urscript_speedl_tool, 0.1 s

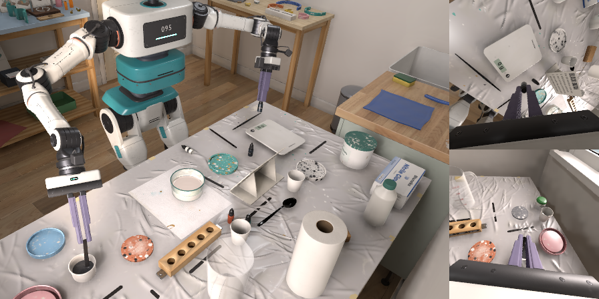R -301 766 610, 26 72 -64, -90 -6 -43, 9. L 207 718 1324, -7 90 -42, 37 -37 -85, 14. Base. Camera 903, 5 60 80, 100 -8 0

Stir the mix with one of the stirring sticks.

speedl(in_tool([0.042, 0.147, 0.049, 0.00, 0.00, 0.00]), a=5) # right
rq_move(243) # right
speedl(in_tool([0.000, 0.000, 0.000, 0.00, 0.00, 0.00]), a=5) # left
rq_move(235) # left
set_base([0.000, 0.000, 0.00])
